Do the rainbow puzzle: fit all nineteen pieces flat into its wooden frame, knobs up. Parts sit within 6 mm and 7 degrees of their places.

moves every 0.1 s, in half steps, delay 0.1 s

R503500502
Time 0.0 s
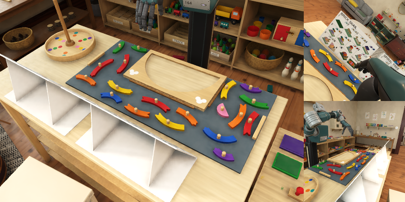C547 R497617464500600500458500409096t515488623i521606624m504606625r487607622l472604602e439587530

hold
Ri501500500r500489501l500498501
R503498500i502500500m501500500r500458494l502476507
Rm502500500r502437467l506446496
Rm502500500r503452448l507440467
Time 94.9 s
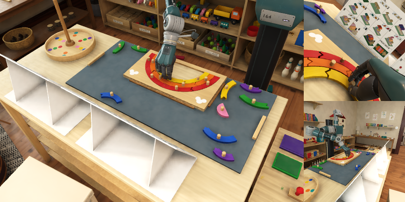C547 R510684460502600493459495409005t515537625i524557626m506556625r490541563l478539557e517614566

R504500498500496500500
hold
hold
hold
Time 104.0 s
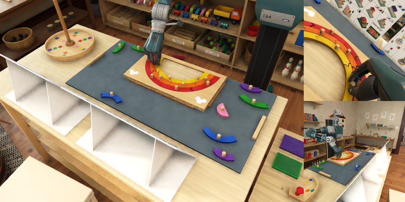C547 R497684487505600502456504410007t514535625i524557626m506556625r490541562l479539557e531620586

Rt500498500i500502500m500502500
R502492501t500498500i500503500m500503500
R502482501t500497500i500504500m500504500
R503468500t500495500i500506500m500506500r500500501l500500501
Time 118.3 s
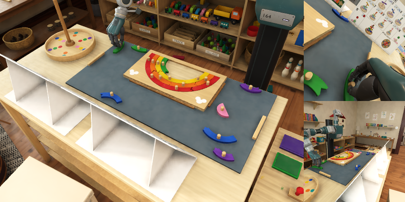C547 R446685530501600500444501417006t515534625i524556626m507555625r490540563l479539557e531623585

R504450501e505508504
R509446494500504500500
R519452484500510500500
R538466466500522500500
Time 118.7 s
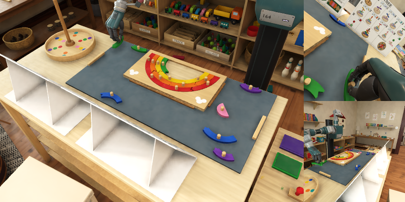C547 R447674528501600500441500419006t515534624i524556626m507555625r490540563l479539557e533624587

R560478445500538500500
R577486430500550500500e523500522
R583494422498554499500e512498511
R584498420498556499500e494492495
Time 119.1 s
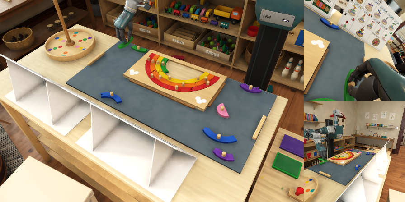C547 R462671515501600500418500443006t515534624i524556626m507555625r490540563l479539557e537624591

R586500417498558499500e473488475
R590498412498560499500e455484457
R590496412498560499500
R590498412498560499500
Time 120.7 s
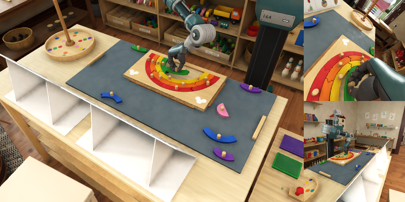C547 R518676463499600498421501562006t515534624i524556626m507555625r490540563l479539557e509607522

hold
R504506498502500504500
R505516496504502508500e502498477
R505522496e503494475
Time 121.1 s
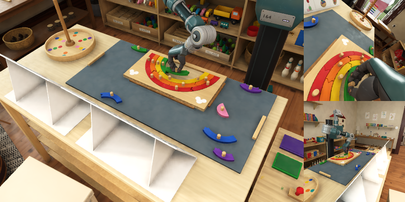C547 R518677463497600499422499562006t515534624i524556626m507555625r490540563l479539557e509607521

R504520498503502502500e502496484
R502520501e500502493
R502520501e498508499
R502516501e500504497
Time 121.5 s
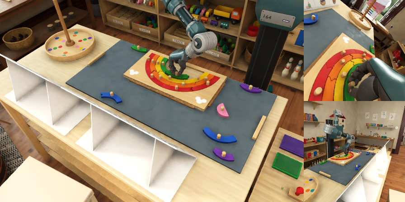C547 R518682463496600501422496563006t515534624i524556626m507555625r490540563l479539557e510607517

R500510500500502500500e499504502
R497504500500506500500e500506500
R495500504500510500500
R494498501499508502500
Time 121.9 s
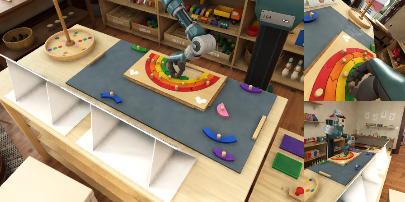C547 R517684463496600501425496566006t515534624i524556626m507555625r490540563l479539557e510608516

R496500502499506502500
R499500502500504500500
hold
hold
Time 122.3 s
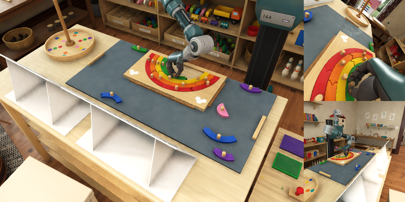C547 R516684463496600501427496568006t515534624i524556626m507555625r490540563l479539557e509608517

R503500500t500502499m500499500
Rt500501500i500499500
R503500500t500499500i500501500m500501500
Ri500502500
R503494500t500498500i500502500m500502500
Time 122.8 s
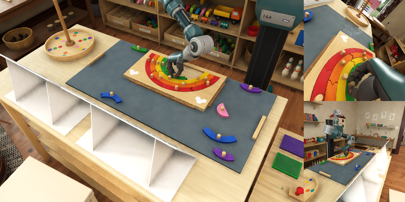C547 R516684463496600501427496568007t515534624i524557626m507556625r490540563l479539557e510608516

R502484501t500497500i500503500m500503500
R502468501t500494500i500507500m500508500r500500501
R500458503t500496500r500500502l500500502
R495462514500502500500t500498500
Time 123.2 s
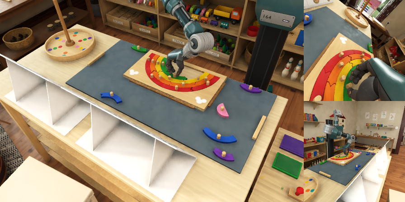C547 R516678463496600501427496568020t515529624i524564626m507563625r490540564l479539557e509606518

R483474530500506500500r500500502
R461484556498510499500i499500500l500500501e498494566
R443490580498514499500
R435494598500516497500
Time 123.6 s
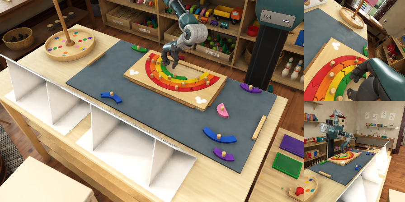C547 R507674474497600500432498573021t515528624i524565626m507564625r490540566l478539559e509605532

R428496604501516498500
R427498605500518500500
R427500605500518500500
R427500605501518498500
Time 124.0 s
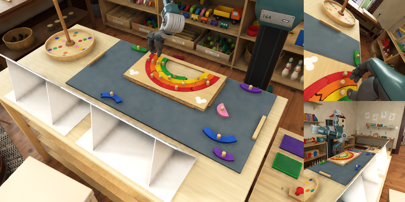C547 R493674494498600500441499581021t515528624i523565626m507564625r490540566l478539559e512609551

R427500605501518498500
R431502600500518500500
R439508589500516500500
R457522565500510500500
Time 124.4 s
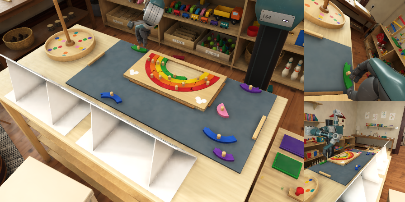C547 R475675518501600500453500588021t515528624i523565626m507565625r490540566l478539559e520615571

R476534539499506502500
R490524517
R498508506
R503500500502500501500
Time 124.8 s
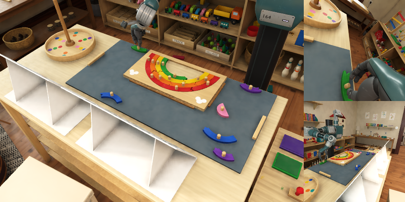C547 R471680523500600499456501590021t515528624i523565626m507565625r490540566l478539559e521616573

hold
hold
R503508500
R503518500
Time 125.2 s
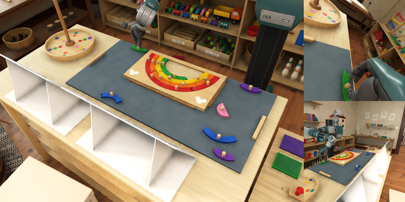C547 R472681523500600500456500590021t515528624i523565626m507565625r490540566l478539559e521616573

R503524500
R503522500t500502500i500496500m500497500
R503514500t500505500i500494500m500495500
R502506501i500493499m500495500
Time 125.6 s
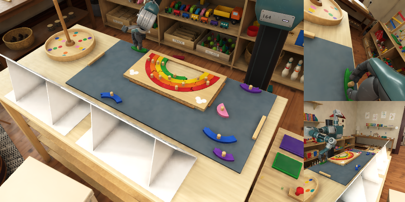C547 R472686523500600500456500590016t515530624i523561626m507562625r490540566l478539559e520616572

Rt500504500i500493499m500495500
Rt500504500i500494500m500495500
R503498500t500504500i500499500m500494500
Rt500499500i500502500m500494500
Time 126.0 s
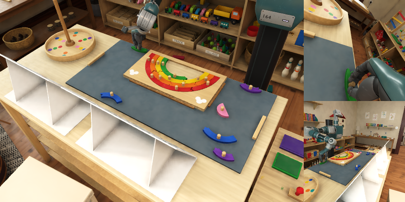C547 R472686523500600500456500590007t515534625i524555626m507556626r490540566l478539559e520616572

Rt501503499i500497499m499499499
Rt501504498r500500499l501500499
Rt500505499m500500499r500500498l501500498
hold
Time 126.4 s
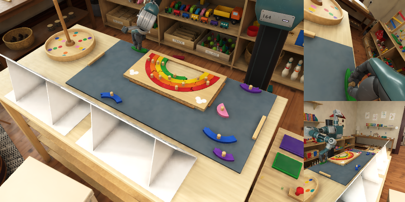C547 R472686523500600500456500590006t515534624i524555626m506555625r490540565l479539558e520616572

Rr500500498
hold
hold
R503498502
hold
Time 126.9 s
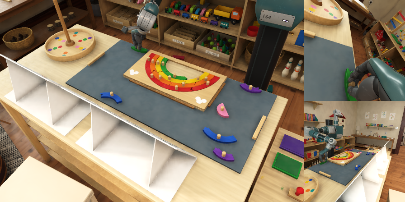C547 R472686523500600500456500590006t515534624i524555626m507556626r491540563l479539557e520616572

hold
hold
R503488500
R503474500
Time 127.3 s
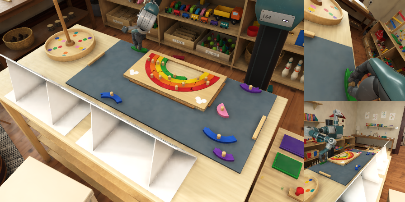C547 R472685523500600500456500590006t515534624i524555626m507556626r491540563l479539557e520616572

R502458501
R504446501
R514448491500496500500
R531460475500488500500
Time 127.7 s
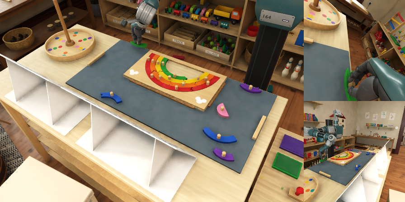C547 R473675523500600500455500589006t515534624i524555626m507556626r491540563l479539557e521616574

R553472452500476500500
R576482432500468500500
R592492419500462500500
R597498413500458500500e479486465
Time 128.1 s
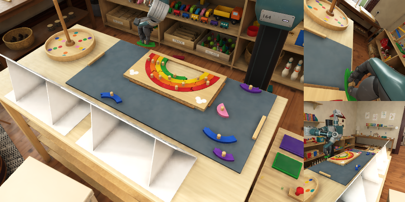C547 R485671512500600500439500579006t515534624i524555626m507556626r491540563l479539557e521615572

R600500412500458500500
R601498411498458499500
R601498411498456499500
R600498412498456499500
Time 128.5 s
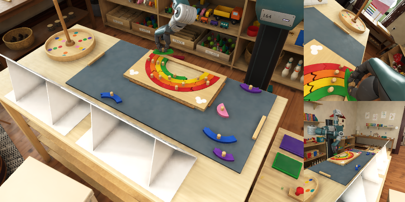C547 R509671490499600499415500552006t515534624i524555626m507556626r491540563l479539557e513612557

R600500412498458499500e476450395
R600500412498458499500e481442384
R594494417500460500500e491462384
R588502425501464498500e496484395
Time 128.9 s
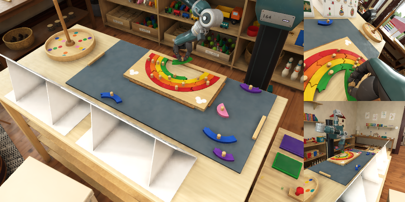C547 R530671472500600500403500523006t515534624i524555626m507556626r491540563l479539557e509603531

R563514445498474499500e502496420
R539528467498484499500
R518532486498492499500
R507532498
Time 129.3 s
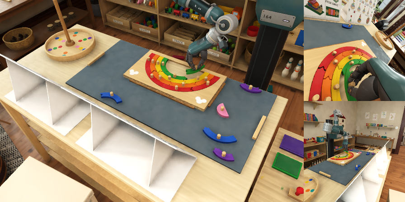C547 R539675463500600499400500509006t515534624i524555626m507556626r491540563l479539557e510603518

R502520501
hold
hold
hold
R502504501499500502500
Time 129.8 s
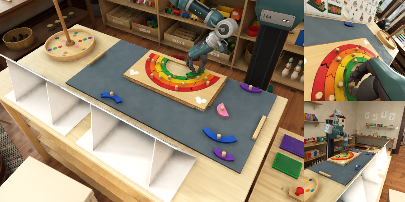C547 R540679463501600499400501509006t515534624i524555626m507556626r491540563l479539557e510606517

R502510501498500503500
R502516501
R502518501
R503514500
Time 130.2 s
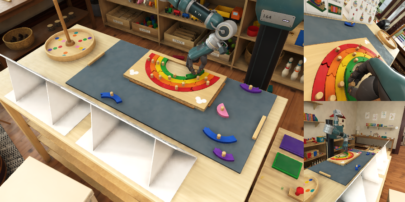C547 R539682464499600498400500509006t515534624i524555626m507556626r491540563l479539557e510608516

R504510498
R506506499
R504504501
hold
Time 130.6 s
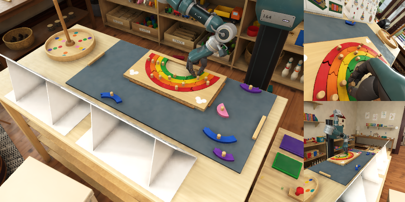C547 R540684463499600498400500509006t515534624i524555626m507556626r491540563l479539557e510609515

hold
hold
Rt501502500i499499500m500499500
R503500500t501500500i500499500m500499500
Rt500499500i500501500m500501500
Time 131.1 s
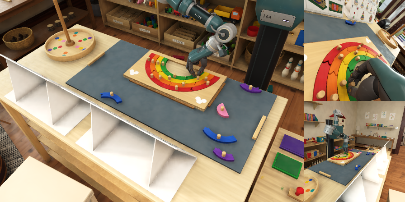C547 R540684463499600498400500509007t515534625i524555626m507556626r491540563l479539557e510609515

Rt500498500i500502500m500502500
R503494500t500498500i500503500m500503500
R502484501t500497500i500503500m500504500
R502468501t500495500i500508500m500508500r500500501l500500501e499478512
R500458500t500497500r500500502l500500502
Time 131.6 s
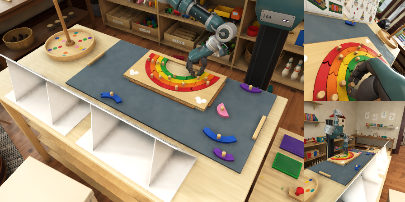C547 R540682463499600498400500509013t515531625i524559626m507560626r491540563l479539557e510606516

R488464496
R470474493500502500500r500500502
R439482485500506500500l500500501
R412490477500506500500
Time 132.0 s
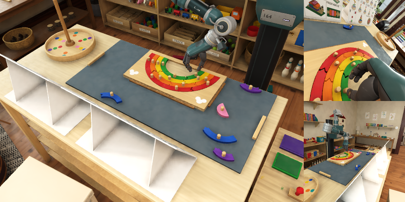C547 R535675462500600498401500510022t515528625i524565626m507565626r491540565l479539559e509604522

R396494473500508500500
R389496472500508500500t500501500e501500526
R385498470500508500500e502498511
R384498469500508503500e500502500
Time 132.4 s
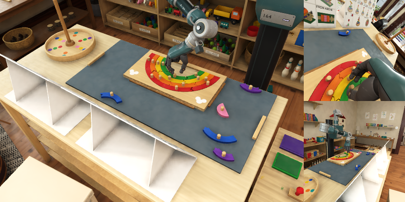C547 R515674456500600498401501515022t515528625i524565626m507565626r491540566l479539560e509604527

R383498470500508503500e500502490
R384498471500508500500e500504480
R385498470500510500500e501502468
R385500470499510502500e502504457
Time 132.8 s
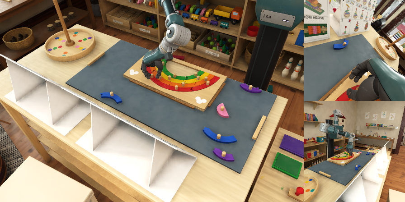C547 R486674449501600499403501522021t515529625i524565626m507565626r491540566l479539560e509604524

R385500470500508503500
R387500471500508503500
R393502470500508503500
R403508473499506502500
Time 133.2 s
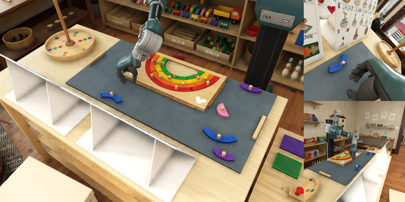C547 R460674442501600500404501529021t515529625i524565626m507565626r491540566l479539560e511607511

R430522480499504502500
R460534487500504503500
R485526494
hold
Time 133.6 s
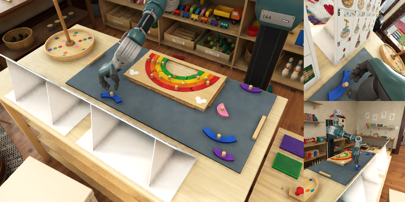C547 R446680438501600500405501532021t515529625i524565626m507565626r491540566l479539560e513613501

hold
hold
R504510501
R504520501
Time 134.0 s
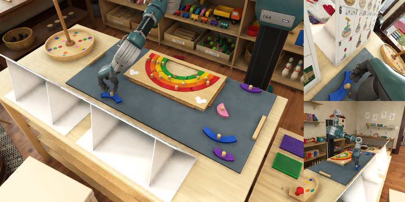C547 R446680438500600500405500532021t515529625i524565626m507565626r491540566l479539560e513613501

R504524501
R503522500t500504500i499495500m500496500
R503514500t500506500i499493500m500494500
R503506500t500506500i500493500m500494500
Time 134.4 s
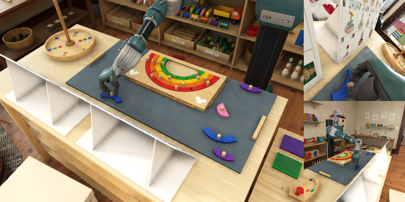C547 R446686438500600500405500532016t515531625i524562626m507563626r491540566l479539560e513616500

Rt500506499i500493499m500494499
Rt500506499i500493499m500494499
Rt500501500i500498500m500497500
Rt500504499i499498499m499499499r499500499l500500499
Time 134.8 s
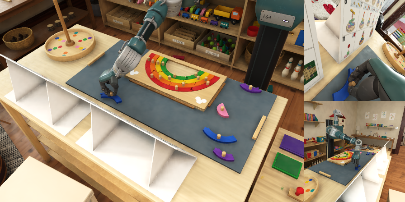C547 R446686438500600500405500532006t515535625i524556626m507557626r491540566l479539560e513616500

Rr499500498l500500498
hold
Rt501503499r500500498l500500498
hold
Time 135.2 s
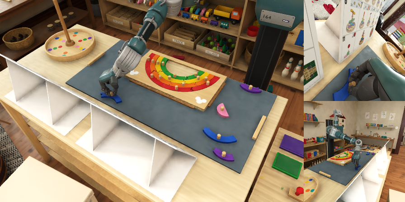C547 R446686438500600500405500532006t515536625i524556626m506558625r490540564l478539558e513616500

R503496502
R503488502e501492496
R503474502
R504456501
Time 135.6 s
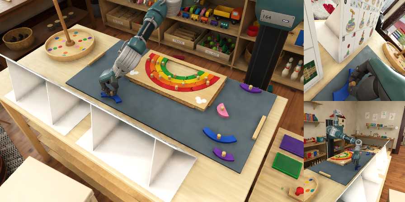C547 R446685438500600500405500532006t515535625i524556626m506558625r490540563l478539557e513614500

R506444502500498500500
R512446507500490500500
R522458517500480500500
R541472528500460500500
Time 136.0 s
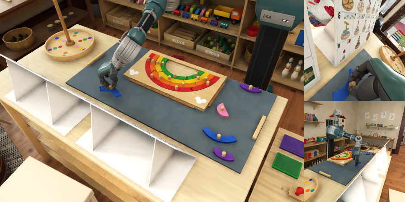C547 R447676438500600500404500529006t515535625i524556626m506558625r490540563l478539557e512610504

R560482540498442499500e483478620
R575490550498430499500e492486636
R582496554500424500500
R585498553500420500500
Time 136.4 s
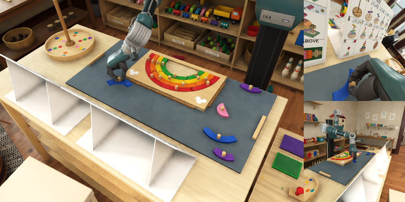C547 R461671448500600500401500483006t515536625i524556626m506558625r490540563l478539557e509605536

R585500553498418499500
R585500553500418497500
R584498555500420500500
R584498555500420500500
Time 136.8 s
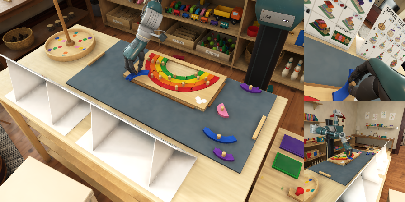C547 R476671459500600500423500436006t515536625i524556626m506558625r490540563l478539557e513610556

R584500555500418497500
R582500554500418497500
R582500554498420499500
R577498550500424500500t499503499r500501499
